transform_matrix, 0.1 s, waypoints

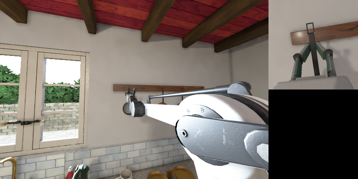R 908 3 1765, 91 0 42, 0 -100 0, 17. Base. Head -15 -3. Camera 65 177 1749, 96 -26 5, -26 -97 0
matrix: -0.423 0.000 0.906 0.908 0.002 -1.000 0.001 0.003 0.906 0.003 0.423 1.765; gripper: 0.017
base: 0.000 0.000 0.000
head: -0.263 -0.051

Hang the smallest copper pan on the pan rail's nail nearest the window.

matrix: -0.423 0.013 0.906 0.925 -0.005 -1.000 0.013 0.010 0.906 0.001 0.423 1.766; gripper: 0.000
base: 0.000 0.000 0.001
head: -0.260 -0.052
